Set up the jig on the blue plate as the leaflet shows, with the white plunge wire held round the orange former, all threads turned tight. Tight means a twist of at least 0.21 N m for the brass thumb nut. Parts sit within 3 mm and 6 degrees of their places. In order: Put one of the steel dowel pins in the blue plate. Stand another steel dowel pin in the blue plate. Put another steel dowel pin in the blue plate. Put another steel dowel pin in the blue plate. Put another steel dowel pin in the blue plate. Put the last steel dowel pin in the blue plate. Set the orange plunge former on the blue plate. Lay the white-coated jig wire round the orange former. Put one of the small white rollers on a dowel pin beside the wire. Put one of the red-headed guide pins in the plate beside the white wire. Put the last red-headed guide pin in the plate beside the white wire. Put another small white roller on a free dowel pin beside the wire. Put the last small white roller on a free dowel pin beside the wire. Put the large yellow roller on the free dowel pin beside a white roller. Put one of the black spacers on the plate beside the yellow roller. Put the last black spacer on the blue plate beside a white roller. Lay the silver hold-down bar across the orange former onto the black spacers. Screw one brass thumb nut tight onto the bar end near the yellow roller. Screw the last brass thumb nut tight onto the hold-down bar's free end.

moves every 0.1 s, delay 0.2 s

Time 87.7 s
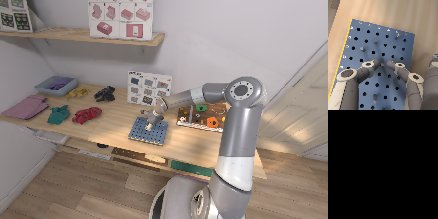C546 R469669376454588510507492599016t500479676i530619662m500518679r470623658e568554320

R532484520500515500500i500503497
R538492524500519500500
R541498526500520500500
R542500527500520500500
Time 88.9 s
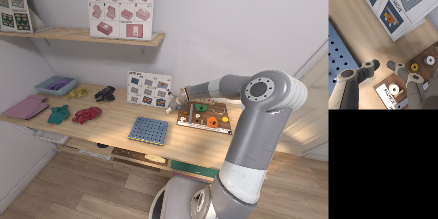C546 R521661409477588542580493559016t500479676i530625657m500519679r470624657e568542307

R541500528500521500500
R542500528501520499500
R542500528501520499500
R542500528500521499500
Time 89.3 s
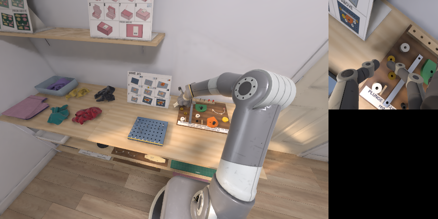C546 R542661423493588547596493528016t500479676i530625657m500519679r470624657e563544310

R542500528500521499500
R542500528500521499500e491514518
R542500528500521499500e493518520
R542501528500521499500e493521522
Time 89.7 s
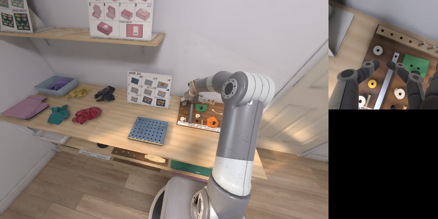C546 R559661434506588547600493499016t500479676i530625657m500519679r470624657e560549317

R541501529501521499500e493524523
R541501528501520499500e495528524
R539504527500519499500e497532525
R535509524500517499500e498535525
